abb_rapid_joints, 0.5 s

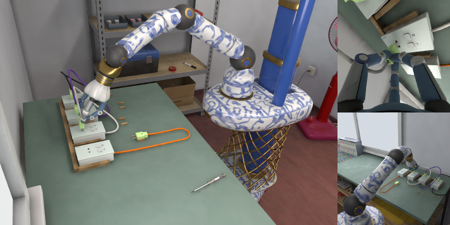R joints 15 53 41 68 -49 43 -86, 763 64 92, 51 2 -86, -43 88 -23, 7, tips 0 -16 146, 3 1 142, -12 10 146. Torso joints 429. Base. Camera 861 966 686, -36 -76 -54, -92 40 5
MoveAbsJ [15.4,52.9,40.5,68.1,-49.5,42.8,-85.6], vmax, fine, tool0;
g_MoveTo 6.8;
Set_thumb [0.0,-15.8,145.7];
Set_index [2.5,1.2,142.2];
Set_middle [-11.7,10.3,146.0];
Set_torso [428.5];
Set_base [0.0,0.0,0.0];

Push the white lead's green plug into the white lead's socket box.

MoveAbsJ [15.7,52.9,40.4,68.6,-49.6,42.4,-85.6], vmax, fine, tool0;
g_MoveTo 0.0;
Set_thumb [0.0,-7.8,142.2];
Set_index [-0.1,-0.3,140.4];
Set_middle [-1.5,0.7,139.9];
Set_base [0.1,0.0,0.0];
